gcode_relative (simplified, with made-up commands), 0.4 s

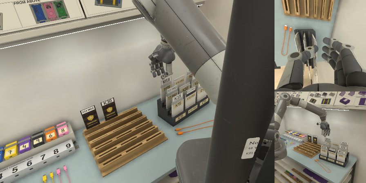R 656 139 297, 23 14 -96, 83 50 27, 12, tips 0 -19 175, 30 17 178, 0 17 179, -30 17 178. Camera -204 263 735, 85 2 -53, -5 -99 -11

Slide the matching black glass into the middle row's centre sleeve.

G91 G1 X-17.9 Y85.2 Z-27.7 A0.1 B-0.1 C-0.4 S12.4
